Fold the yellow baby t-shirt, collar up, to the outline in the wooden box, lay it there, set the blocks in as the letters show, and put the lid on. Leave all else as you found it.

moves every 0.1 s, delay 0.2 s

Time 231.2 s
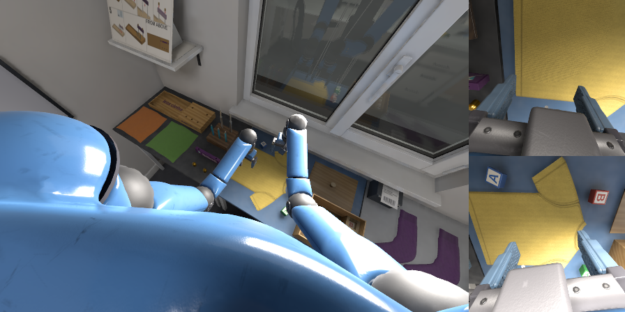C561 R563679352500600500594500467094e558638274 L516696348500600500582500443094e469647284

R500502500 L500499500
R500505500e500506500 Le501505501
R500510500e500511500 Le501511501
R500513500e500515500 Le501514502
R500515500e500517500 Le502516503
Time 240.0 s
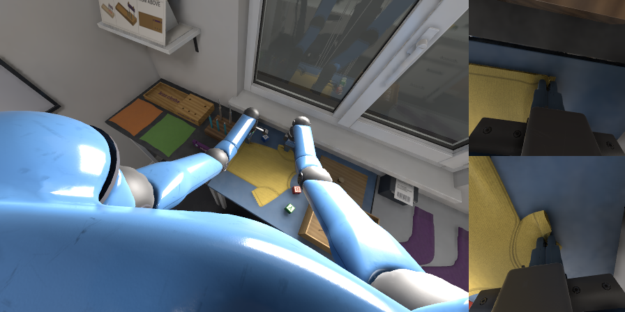C561 R579700370500600501553499585005e567622293 L522700385501600501552499585005e483629315

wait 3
R499500498500500500500 L498503498
R499495497501500499500 L498502498500500500500
R499490498503500498500 L499500498502500499500
R498487497504500498500 L499498498504500498500
R497485495504500497500 L498497498504500497500
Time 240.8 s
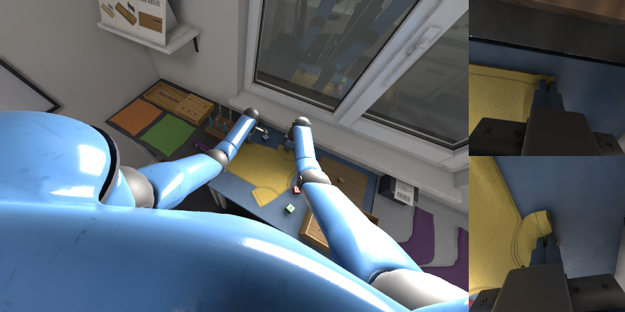C561 R579699369501600502552498585005e566624291 L521700384501600502552498585005e483629314

R496485494504500497500 L498496498504500497500
R495486493505500497500 L499495498505500497500
R495486491505500497500 L499495497505500497500
R494486489505500497500 L498495497505500497500
R492486487505500497500 L498495497506500496500
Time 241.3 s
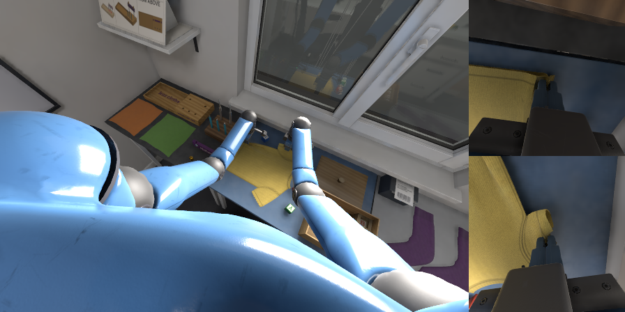C561 R577691366507599511552487584005e563634279 L521698383506599510552488584005e478636306

R490487485505500496500 L498495497506500496500
R490488484505500496500 L497496496506500497500
R489490482506500497500 L497496495506500497500
R488492481506500496500 L497497495506500496500
R487494480506500496500 L497497495506500496500
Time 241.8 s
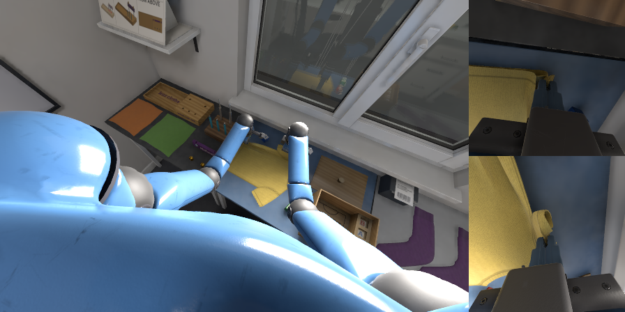C561 R572683358513597521551475582005e559642266 L520695381513597521551475582005e473642297

R487496479506500496500 L496498495506500496500
R487499478506500496500 L496499495506500496500
R487501479506500496500 L497499494506500496500
R487503480506500497500 L497499494506500496500
R488505480506500497500 L497500495507500496500
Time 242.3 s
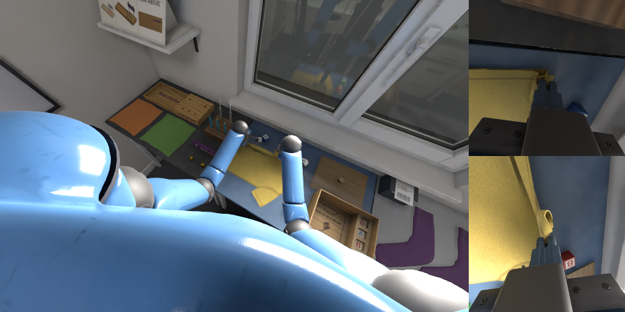C561 R565681346520592533548462579005e555648249 L518694378520593532549462579005e468646288

R489507481506500496500 L497501496507500497500
R489508483506500496500 L498502496506500497500
R490509485506500497500 L498502496505500496500
R492511487505500497500 L498502497505500496500
R493512489505500497500 L498503497506500497500
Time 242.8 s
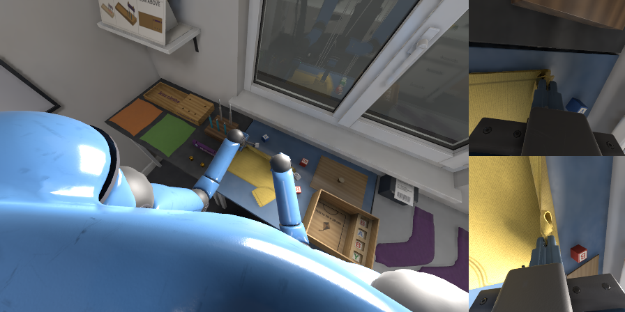C561 R558685336526586543546450573004e555651233 L516695376526587543546450574005e463649279

R494512490505500497500 L498503497506500497500
R495512492505500497500 L499502498505500497500
R496512494505500497500 L499503498504500497500
R497512495504500497500 L499503499504500497500
R498512496504500498500 L499503499504500498500
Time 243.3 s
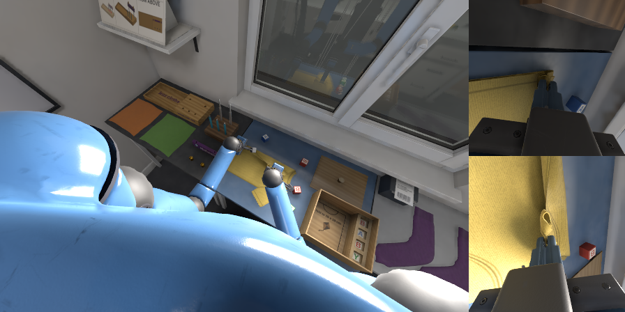C561 R555690331531581550543441569004e557651225 L515696374531581550543441569005e460650274

R499511498504500498500 L500502499504500498500
R499509499503500498500 L500502500504500498500
R499505500 L500502500
hold
R500500500
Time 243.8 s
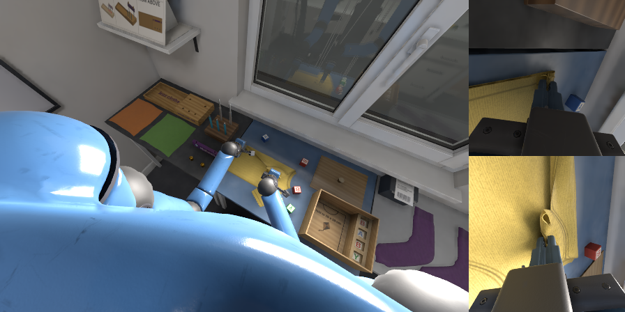C561 R554697330535575556540434564004e558651221 L515697374534575556540434564005e458651270

hold
hold
R501498501500500500516 L501499501500500500516
R502497502 L502498503
R502497503 L502497503
R502497503 L501497503
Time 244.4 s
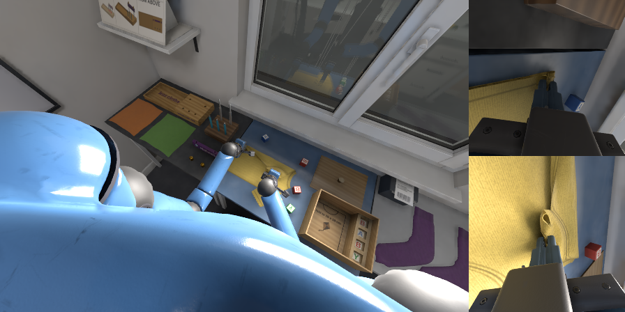C561 R555696330535575556540434564004e558651221 L516697375534575556540434564004e458650270

R501498502 L501498502
R500499500 L500499500
R497499496 L497499496
R495498492 L495498492
R494495489 L494496489
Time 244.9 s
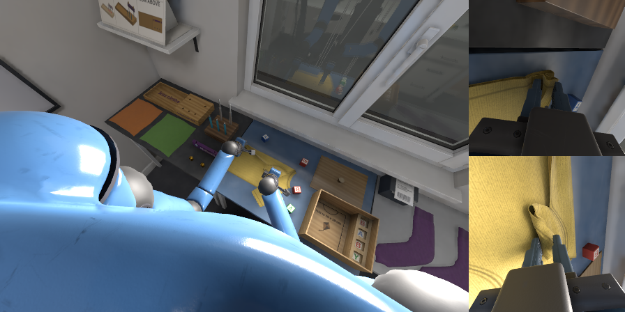C561 R555696330535575556540434564020e558651221 L515696375534575556540434564020e458650270

R493493488 L493493488
R492490487 L492489487
R492487488 L492486488
R495491493 L495491493
R499497498
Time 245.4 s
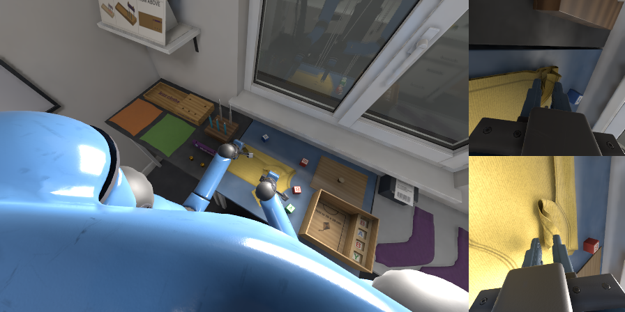C561 R551691324535575556540434564020e560650217 L511691368534575556540434564020e455651264

L500500500
hold
hold
R500499499 L500499500
R500494499e500495500 L500494500e500495500
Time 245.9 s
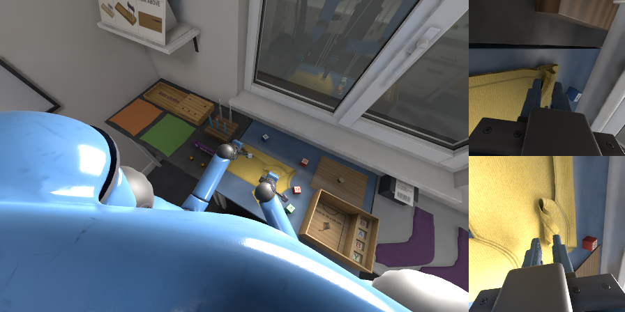C561 R550690323535575556540434564020e561650216 L511691367534575556540434564020e455651263

R500487500e500487500 L500487500e500487500
R499483501e500482501 L500483500e500481500
R500484500e500482500 L500484500e500482500
R500490499e500489500 L500490500e500489500
hold
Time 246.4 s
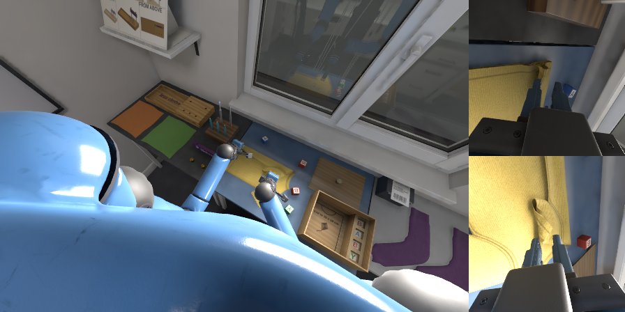C561 R550690323535575556540434564020e561650216 L511691368534575556540434564020e455651263

hold
hold
hold
R497502495497500502500 L497502495497500502500
R494504490494500504503 L494504489493500504503
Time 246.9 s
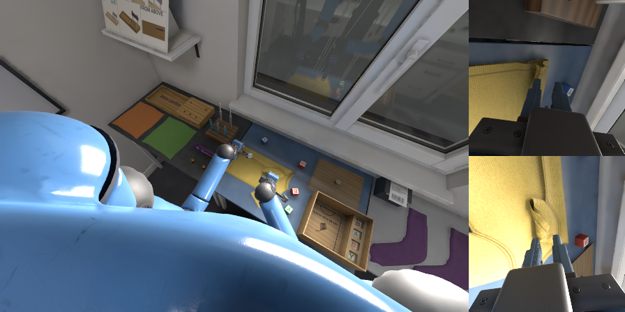C561 R550690323535575556540434564020e561650216 L511691368534575556540434564020e455651263

R491506486491500505500 L491505486491500505500
R489507483489500506505 L490507484489500507505
R488508481488500508500 L488509482487501508500
R488510480486500509500 L487509480486501508500
R487510478485500509500 L487509479486500508500
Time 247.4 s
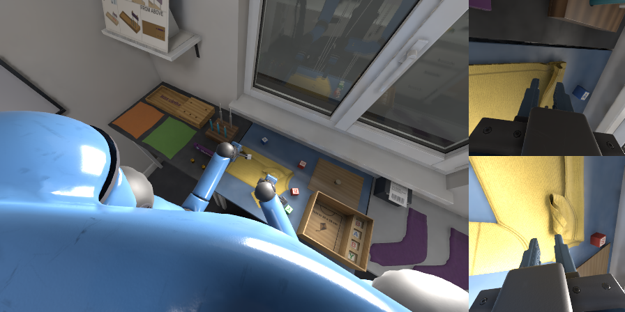C561 R545694315526587542546451574025e561650217 L506694360526587541546451574025e455651264

R486509477486500509504 L487508478486500509504
R486509478486500509500 L486508478486500509500
R487508478486500508500 L486508479486500509500
R488507480487500508500 L488507480487500508500
R489507482488500507500 L489506482488500507503
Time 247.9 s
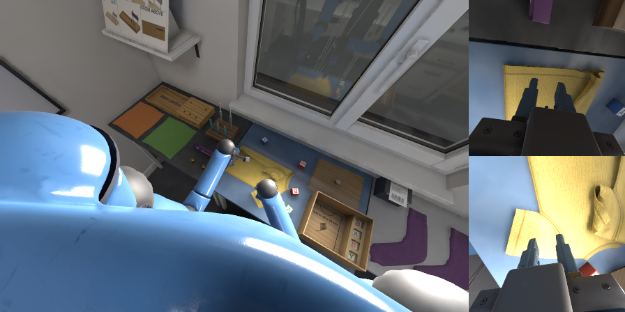C561 R539699304512597519551477583029e560650218 L499699349512597519552477583029e456651266

R491506485490500506500 L491506485490500506500
R493504488492500505503 L493504488492500505500
R496502493495500503500 L496502493495500503500
hold
R500500499
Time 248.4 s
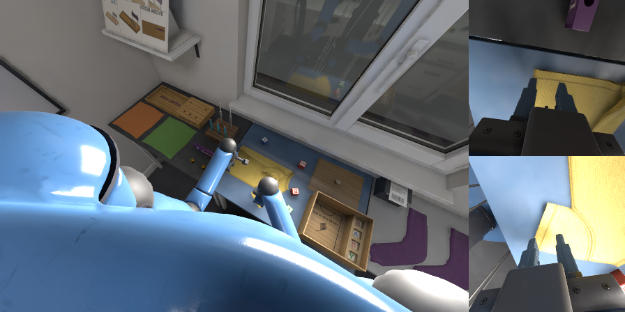C561 R534702295501600500553499585029e559651220 L494702341501600500553500585032e458651269

L500500500
hold
R500500500
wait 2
R500502499500500500497 L499502500500500500497
R501505497500500500495 L499505499500500501496
R502507495 L499507499
R502508495 L499508499
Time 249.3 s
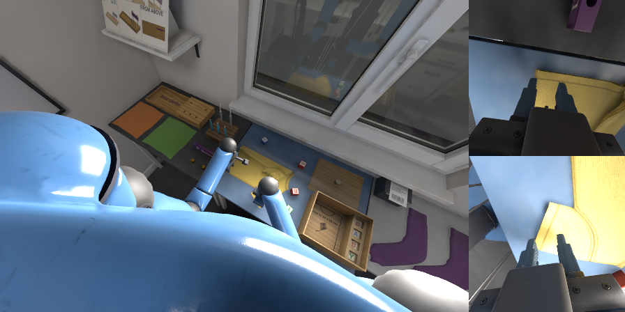C561 R534702295500600500553500585032e559651220 L494702341501600500553500585032e458651269

R501507496 L499507499
R501506497 L500506499
L500503499
L500501499500500500497
hold
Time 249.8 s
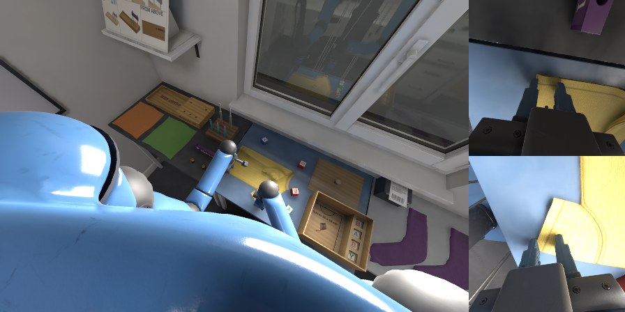C561 R534707293500600500553500585027e560650217 L494706340500600500553500585028e458651269

hold
hold
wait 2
L500500500
R500501500500500501500 L500502500
R500502500 L500503500
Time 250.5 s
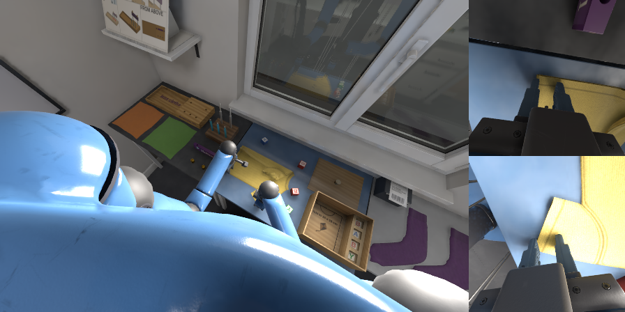C561 R534707293500600500553500585027e560650217 L494707340500600500553500585025e458651269

L500503500
R500500499500501500497 L500502500
R500500500500501500496
R500500500500500500509
hold
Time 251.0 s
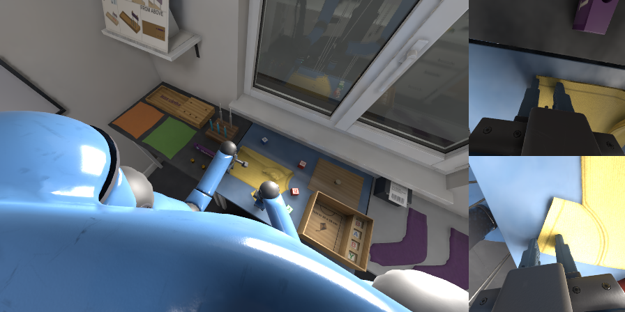C561 R535707293500600500553500585027e560650217 L494708340500600500553500585025e458651269

hold
hold
hold
hold
R500501501 L500502500
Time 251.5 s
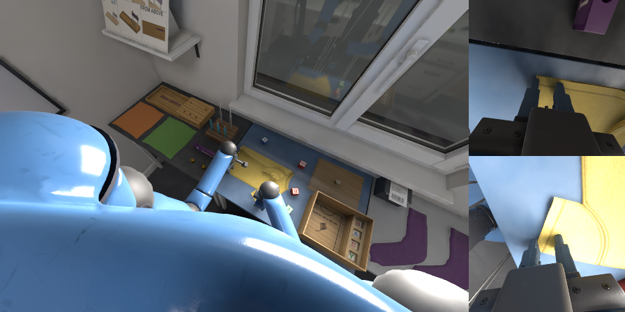C561 R535707293500600500553500585026e560650217 L494708340500600500553500585025e458651269

R500502501
R500502500
R500502500 L500503500
L500503500500499500500
R500502500
R500503500 L500503500500500500500
hold
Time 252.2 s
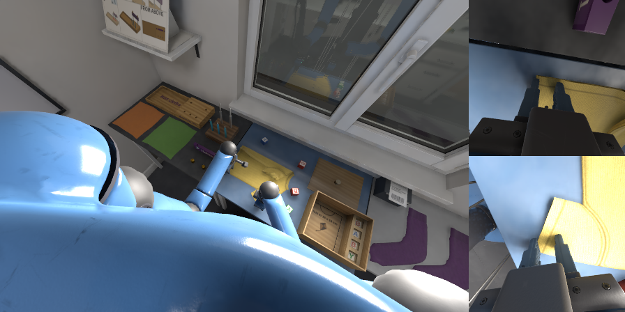C561 R535708293500600500553500585026e560650217 L494708340500600500553500585025e458651269

R500502500500500500496 L499502500500500500497
L499503500
R500503500 L500503500
L500503500499500500500
hold
